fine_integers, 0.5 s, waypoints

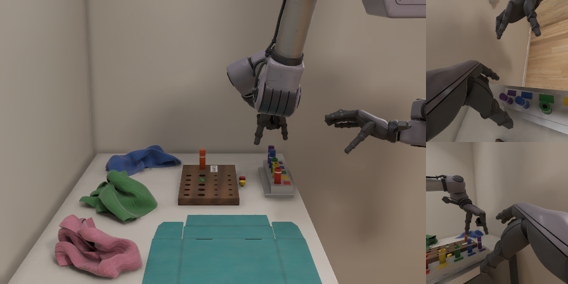R 489 60 132, -6 89 -44, 70 35 62, 96, tips 15 -12 123, 26 105 124, 5 106 125, -16 106 122, -40 102 103. L 518 251 113, 0 0 -100, -64 77 0, 64, tips 15 9 124, 25 -97 127, 5 -43 74, -11 -40 66, -27 -37 60. Base. Camera -1129 424 533, 97 0 -25, 0 -100 0
48909,6046,13169,-8459,-21874,-13202,9600,1505,-1209,12305,2592,10547,12442,500,10636,12531,-1610,10621,12173,-3973,10204,10317,51766,25119,11324,10689,-29482,38,6397,1472,876,12398,2505,-9705,12695,500,-4336,7449,-1131,-4012,6583,-2698,-3730,5952,0,0,0

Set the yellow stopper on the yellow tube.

48925,6001,13104,-8605,-21738,-13311,9600,1499,-1201,12307,2592,10539,12445,500,10631,12533,-1610,10615,12175,-3972,10200,10320,47771,28126,10324,14004,-28070,60,3714,1479,-1111,12469,2345,-8029,12574,500,-4314,7500,-1150,-4011,6514,-2723,-3717,5891,-13,37,2
